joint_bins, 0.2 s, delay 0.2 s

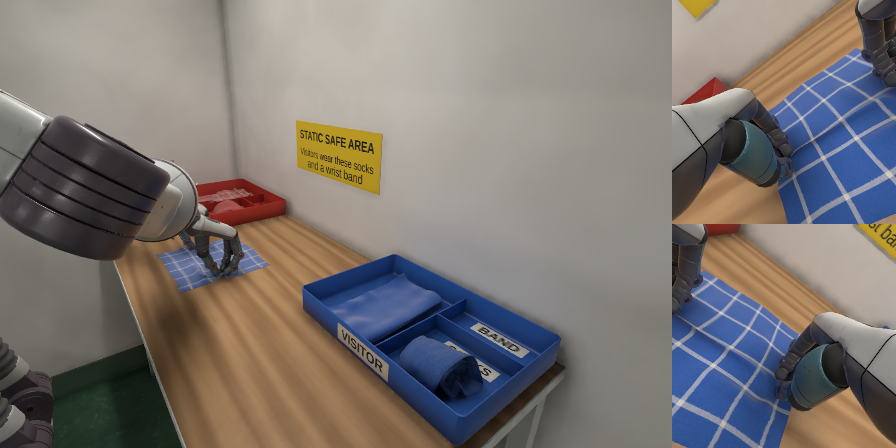R joints 61 47 -94 117 16 -68 84, 529 -108 20, -1 0 -100, 100 7 -1, 3, tips 21 48 153, 30 70 154, 6 72 154. L joints 21 33 -45 118 5 -77 51, 524 90 20, 0 0 -100, -100 4 0, 3, tips 22 -47 153, 30 -71 154, 6 -71 154. Torso joints 569. Base. Camera 274 -976 477, 55 75 -36, 81 -59 1

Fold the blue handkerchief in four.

128 128 128 129 128 128 128 71 128 118 127 128 137 127 128 137 127 127 128 128 128 128 128 128 71 128 137 127 128 119 127 128 119 127 128 128 128 128
